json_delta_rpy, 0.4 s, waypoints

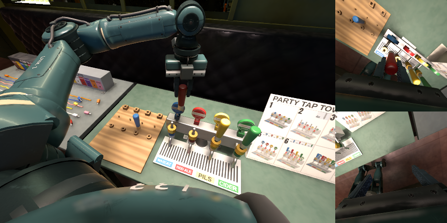R 309 -368 384, 0 0 -100, 0 -100 0, 110. L 435 191 308, 0 1 -100, 56 -83 0, 29. Base. Head 32 45. Camera 99 43 583, 60 37 -71, 52 -85 0

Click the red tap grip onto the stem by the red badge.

{"right": {"position": {"x": -0.3, "y": -0.1, "z": -0.1}}, "left": {"position": {"x": -19.4, "y": -68.3, "z": -22.0}, "rotation": {"roll": -0.3, "pitch": 0.0, "yaw": 0.0}, "grip": 0.00}, "base": {"forward": -0.2, "left": -0.1, "turn_left": 0.0}, "head": {"pan": -0.1, "tilt": 0.0}}
